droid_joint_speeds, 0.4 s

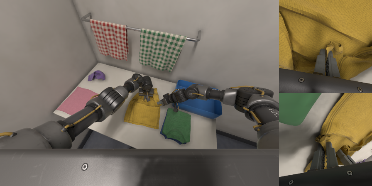R joints 58 38 -98 87 -28 -5 92, 518 -157 34, 20 54 -82, -60 72 33, 7. L joints 49 -17 -37 25 -44 -64 74, 569 -53 20, 5 -3 -100, 9 100 -3, 4. Torso joints 855. Base. Head 0 56. Camera 121 0 759, 56 0 -83, 0 -100 0

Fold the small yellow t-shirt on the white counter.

[0.00, 0.00, 0.01, 0.02, -0.02, -0.04, 0.06, 0.95, -0.03, 0.06, 0.07, 0.20, -0.21, -0.09, 0.14, 0.97, 0.000, 0.000, 0.000, 0.000, 0.00, 0.00]
